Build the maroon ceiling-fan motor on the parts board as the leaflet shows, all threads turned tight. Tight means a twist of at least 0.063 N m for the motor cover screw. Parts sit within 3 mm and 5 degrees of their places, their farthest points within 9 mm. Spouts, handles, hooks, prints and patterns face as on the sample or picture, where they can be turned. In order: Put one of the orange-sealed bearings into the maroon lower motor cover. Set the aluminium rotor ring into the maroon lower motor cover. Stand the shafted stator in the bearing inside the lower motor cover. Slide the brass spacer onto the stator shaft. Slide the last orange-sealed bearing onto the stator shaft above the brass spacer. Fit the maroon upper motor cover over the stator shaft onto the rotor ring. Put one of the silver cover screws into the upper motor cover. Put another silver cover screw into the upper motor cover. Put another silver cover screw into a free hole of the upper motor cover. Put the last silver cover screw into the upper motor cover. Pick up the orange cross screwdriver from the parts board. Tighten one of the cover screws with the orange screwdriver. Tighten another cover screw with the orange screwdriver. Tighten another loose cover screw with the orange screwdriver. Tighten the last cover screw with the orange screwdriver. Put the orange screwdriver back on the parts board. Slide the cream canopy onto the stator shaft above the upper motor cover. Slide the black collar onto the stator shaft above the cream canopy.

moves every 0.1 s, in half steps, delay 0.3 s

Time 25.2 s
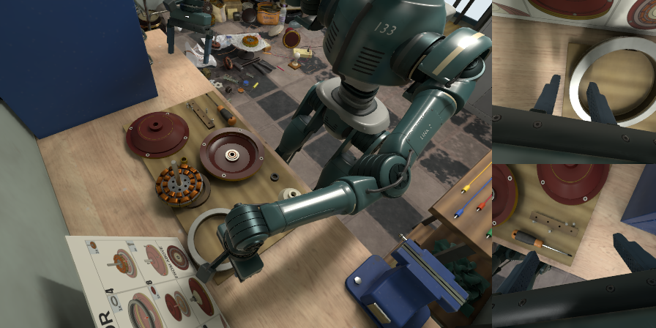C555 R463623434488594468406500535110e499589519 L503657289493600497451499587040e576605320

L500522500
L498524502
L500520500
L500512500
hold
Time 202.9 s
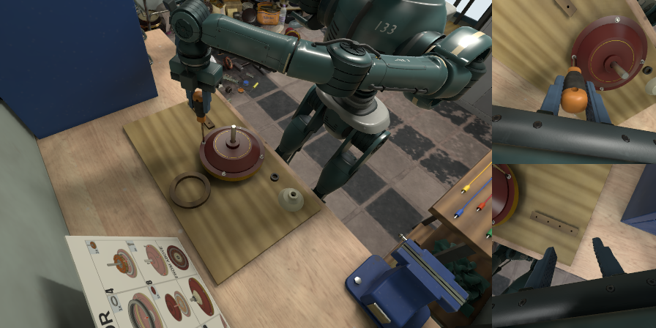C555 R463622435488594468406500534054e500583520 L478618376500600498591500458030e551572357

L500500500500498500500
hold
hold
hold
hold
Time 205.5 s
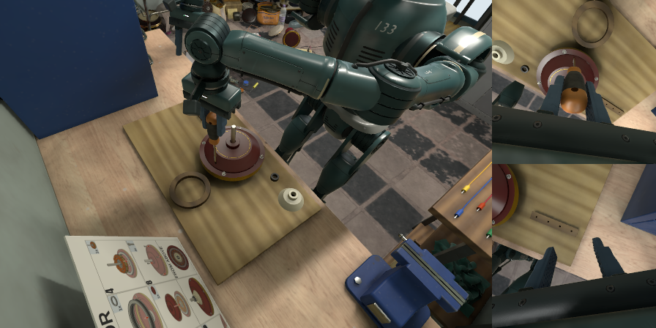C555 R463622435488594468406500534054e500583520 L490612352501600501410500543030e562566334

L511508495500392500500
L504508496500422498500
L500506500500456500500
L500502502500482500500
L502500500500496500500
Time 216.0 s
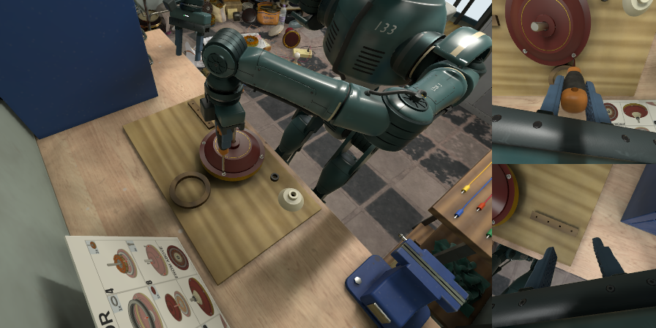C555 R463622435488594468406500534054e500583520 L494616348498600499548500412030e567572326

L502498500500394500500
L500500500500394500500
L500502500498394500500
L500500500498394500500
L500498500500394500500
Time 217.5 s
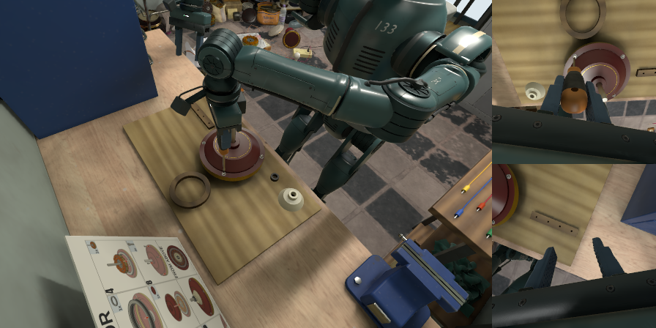C555 R463622435488594468406500534054e500583520 L495616348502600500459500591030e566569328

L500500500498394500500e504486500
L500500500498394500500
L500498500500402500500
L500500500500438500500
hold
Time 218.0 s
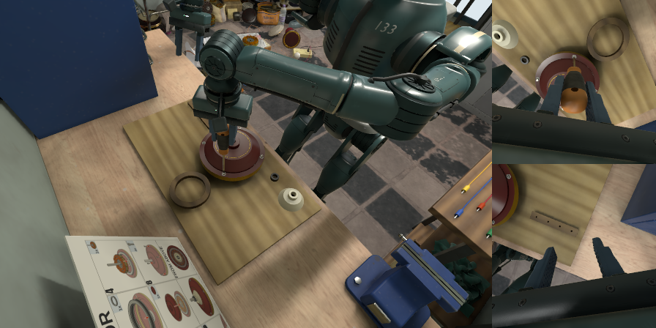C555 R463623435488594468406500534054e500583520 L495616348500600501401500514030e567567328

hold
L500498502500500500500
L500498500
L500500500
L500506500
L500510502500508500500
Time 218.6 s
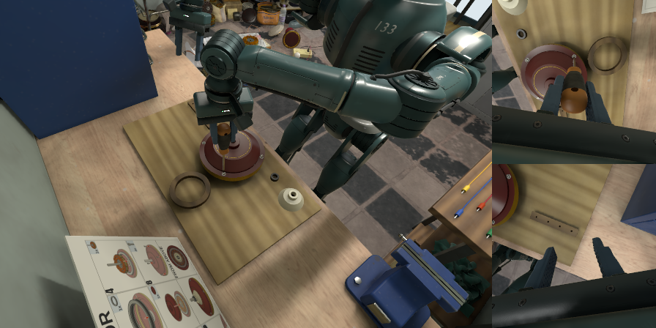C555 R463622435488594468406500534054e500583520 L495616348500600501403500476030e567566327

L500508502500546500500
L500502500502586500500
L500500500502602500500
L500500500502606500500
L500500500500606500500
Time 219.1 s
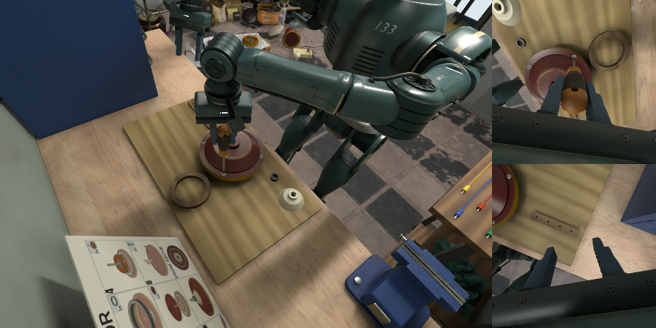C555 R463622435488594468406500534054e500583520 L495617348500600501400500501030e567567327

L502500500502606500500
L502500500502608500500
L500500500502608500500
L500500500502608500500
L500500500502606500500
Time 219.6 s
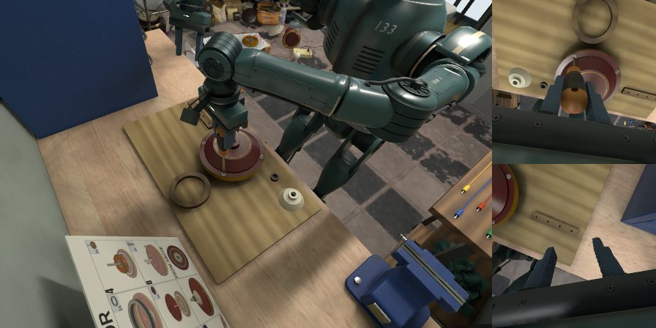C555 R463622435488594468406500534054e500583520 L495617348502600501448500585030e566569328

L500500500502606500500
L500500500500608500500
L500500500500608500500
L500500498502606500500
L500502498502606500500
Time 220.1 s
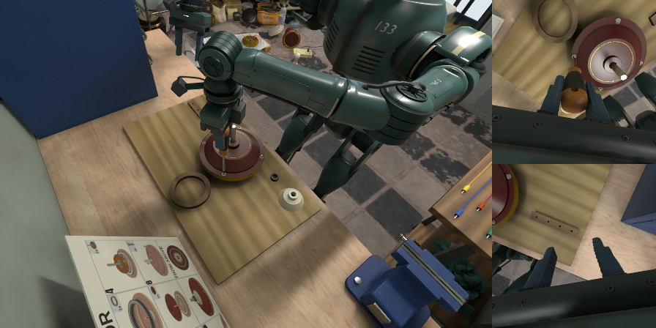C555 R463622435488594468406500534054e500583520 L495617348502600499546500589030e566570328

L500502498500606500500
L498502500500608500500
L498500500500608500500
L500500500500608502500
L500500500500606502500
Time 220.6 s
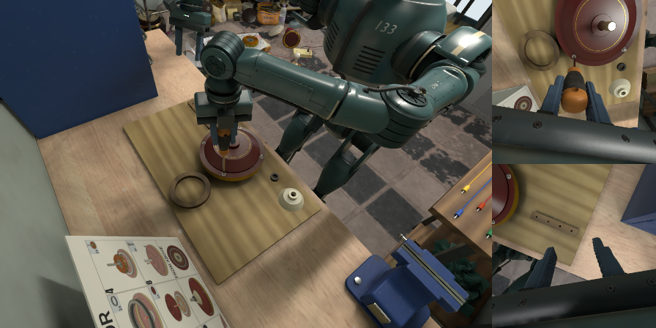C555 R463622435488594468406500534054e500583520 L495617348500600498600500506030e566572327

L498500500500606500500
L498500500500606500500
L498500500500608502500
L500498500502600502500
L498494500500556500500
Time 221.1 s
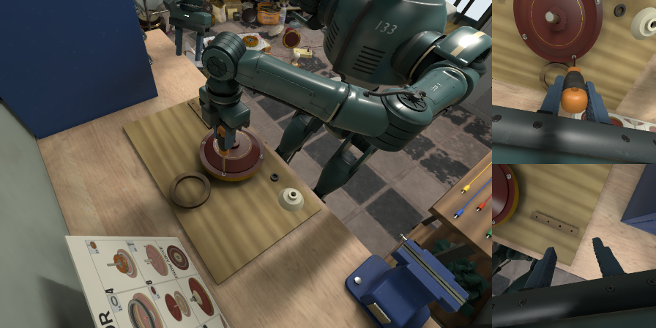C555 R463622435488594468406500534054e500583520 L495617348499600499557500418030e566573327

L498488500500506500500
L500490500500452502500
L502496500500412502500
L500500500500398500500
L500500500500394498500
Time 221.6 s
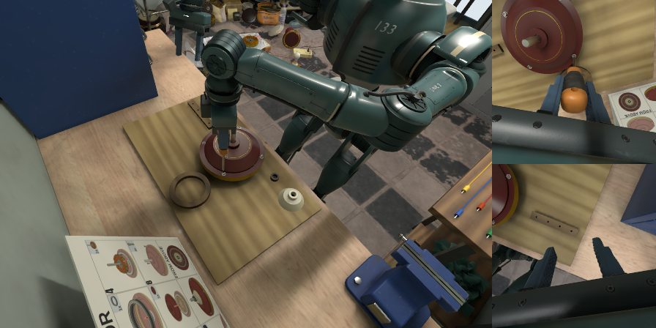C555 R463623435488594468406500534054e500583520 L494616348499600500513500401030e566573327

L500500500498394498500
L500500500498394500500
L500500500498394502500e504490500
L500500500500394500500
L502498500500394500500
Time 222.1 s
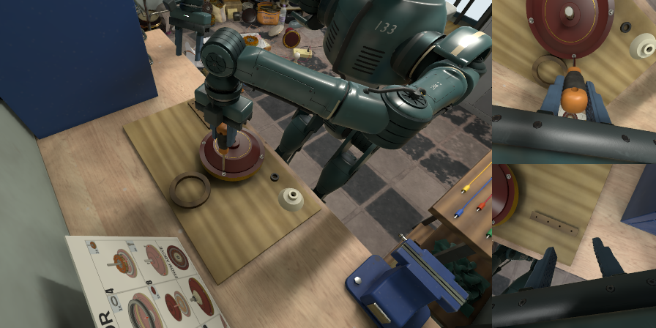C555 R463622435488594468406500534054e500583520 L495616348500600498590500456030e566572327

L502500500500394500500
L500500500500394500500
L500500500498394500500
L500500500498394500500
L500500500500394500500
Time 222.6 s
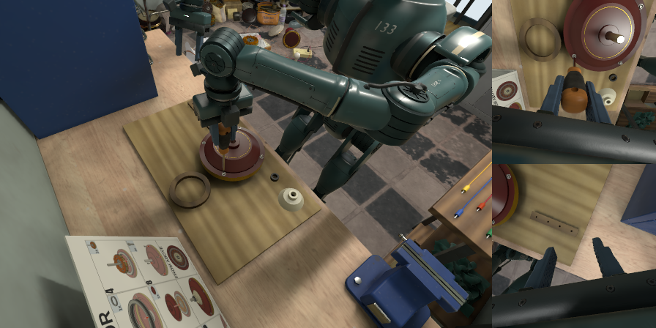C555 R463622435488594468406500534054e500583520 L495616348501600499585500553030e566570328

L500498500500394500500
L500498500498394500500
L500500500498392500500
L500500502500394500500
L500500500500394500500
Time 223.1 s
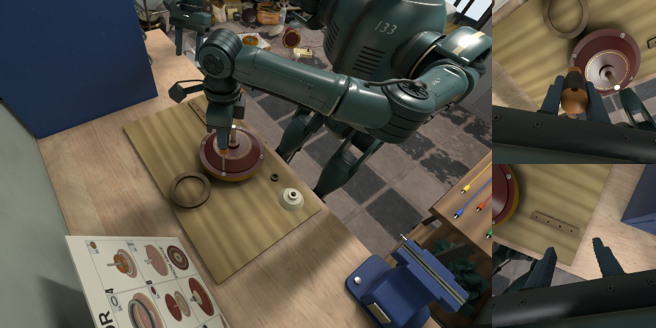C555 R463622435488594468406500534054e500583520 L495616348502600500500500600030e566569328

L500500500498394500500e504486500
L500500500498394500500
L500498500500394500500
L500498500500394500500
L500500500500400500500
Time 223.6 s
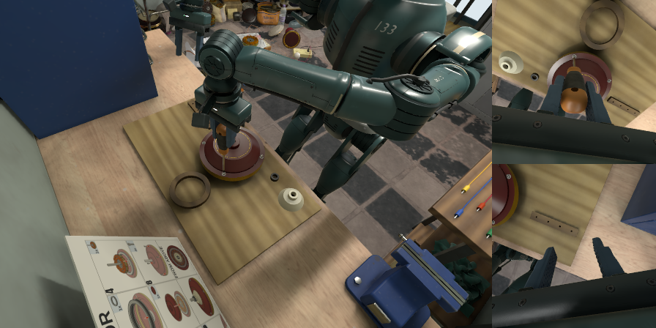C555 R463623435488594468406500534054e500583520 L495616348501600501414500552030e566568328

L500500502500438500500
hold
hold
L500500500500500500500
hold
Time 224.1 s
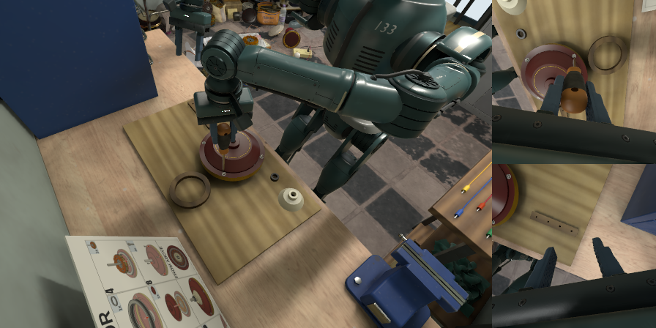C555 R463622435488594468406500534054e500583520 L495616348499600502403500476030e567566327

hold
L500506498
L502512498500508500500
L502510498500546500500
L500502500500586500500
L500500500500602500500
L500500500500606500500
L500500500500608500500
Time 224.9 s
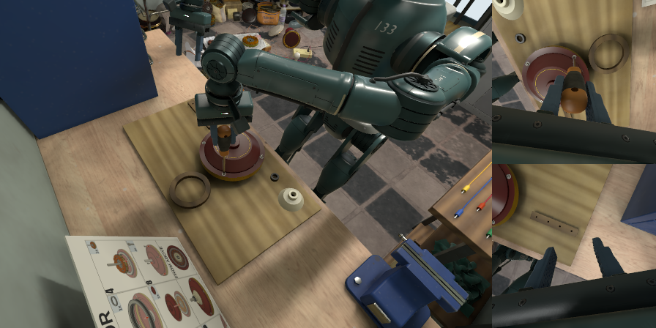C555 R463622435488594468406500534054e500583520 L495617348500600502400500491030e567567327

L500500500500608500500
L500500498500606500500
L500500498500606500500
L500500498500606500500
L500500498500606500500
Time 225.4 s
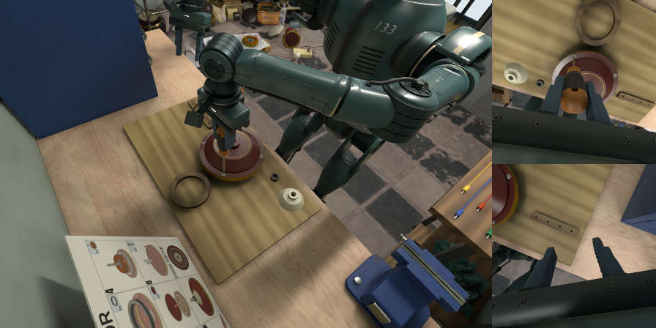C555 R463623435488594468406500534054e500583520 L495617348501600501440500580030e566569328

L500500498500608500500
L500500498500608500500
L500500498500606500500
L500500498500606500500
L500500498500608500500
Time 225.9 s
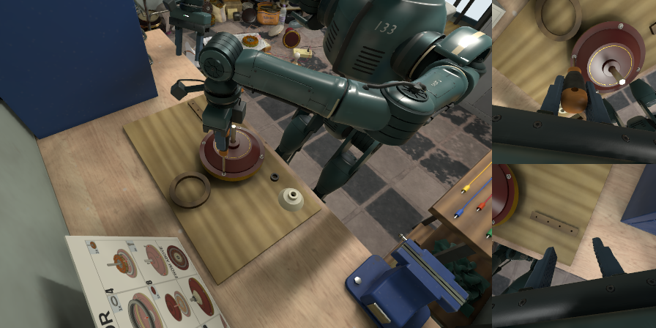C555 R463622435488594468406500534054e500583520 L495617348501600500537500593030e566570328

L500500498498608500500
L500500500498608500500
L500500498500606500500
L500502498500606500500
L500502500498608500500
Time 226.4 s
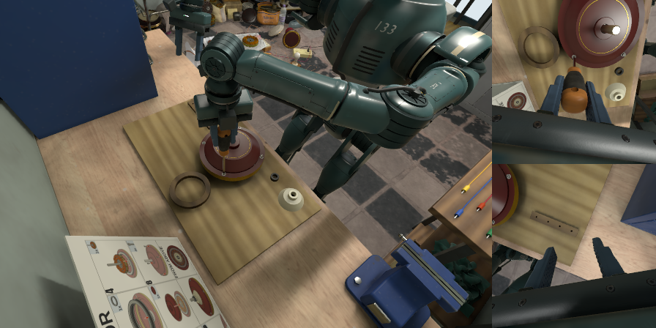C555 R463622435488594468406500534054e500583520 L495617348500600499599500516030e566572327

L500502500498608500500
L498502498500606500500
L498502498500606500500
L500500500500600500500
L500496500498558502500
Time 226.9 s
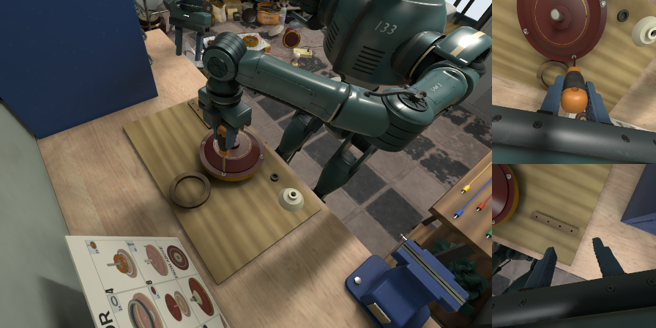C555 R463622435488594468406500534054e500583520 L495617348499600499565500424030e567573326

L500490500498506502500
L498490498498452500500
L500496500500412500500
L500500500500398500500
L500498500500396500500
